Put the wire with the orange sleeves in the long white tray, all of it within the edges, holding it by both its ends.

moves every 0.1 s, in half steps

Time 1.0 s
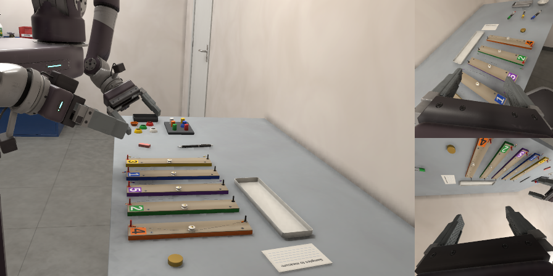C517 R459550420565544561432499573094e420455384 L461575519570556455430541442094e423476563

R498500498 L498498498
R500502500500502502500 L503500494502502500500
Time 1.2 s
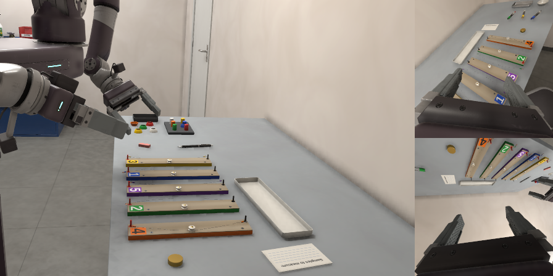C517 R459550420565544561432499573094e420455384 L461575519570556455430541442094e423476563

R500504504498504504495 L510500485506506501495
R503508512497510510500 L523502467512514503500
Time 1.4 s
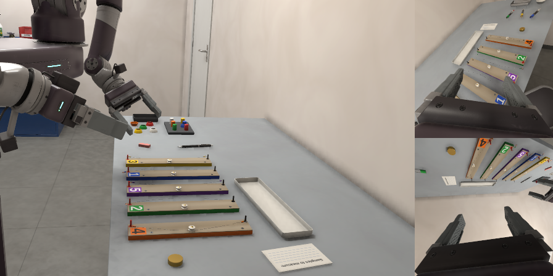C517 R459550421566546559434498575089e420455385 L462575517568558455428543446089e426476562

R506516517496514517496 L535502450517522504496
R509522523496520523500 L547504435525528505500
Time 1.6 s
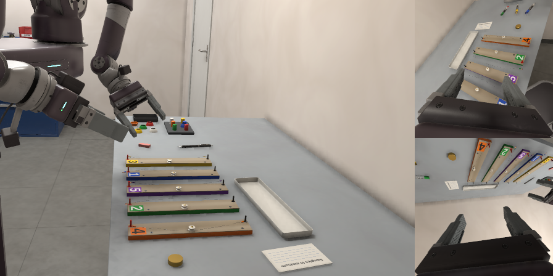C517 R460552423566551555438495579085e421454389 L466576511563562453422545455085e435475558

R509526529495524527495 L558506419531534507495
R510528533495526531500 L561506411535538508500
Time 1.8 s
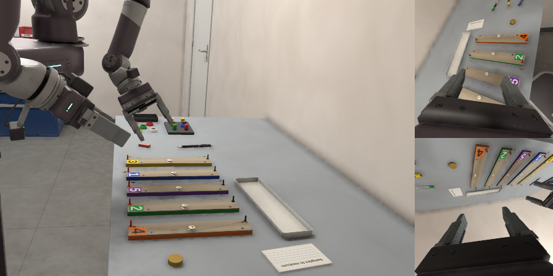C517 R461555427565559548447490584080e423453395 L472577503555569453416547471080e449471546

R508528535497524530495 L561504409539538508495
R506530536499524530500 L559502411541536508500
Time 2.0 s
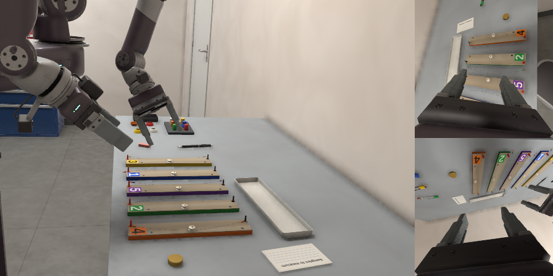C517 R463559430562567542456485588075e425451404 L479578494546578457412547490075e460466529

R504530538501524532495 L557502411543536507495
R502528540502524534500 L557500413545536507500
